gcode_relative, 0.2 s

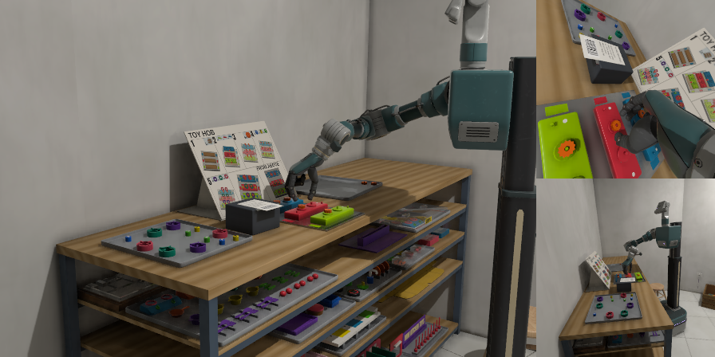R 535 70 68, 0 -1 -100, 93 36 -1, 31, tips 15 23 124, 24 70 126, 6 70 125, -10 41 66, -21 39 59. Base. Camera 139 1825 484, 27 -94 -20, -96 -28 0

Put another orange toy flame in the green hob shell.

G91 G1 X-11.4 Y-37.6 Z5.6 A0.1 B0.0 C1.6 S31.6
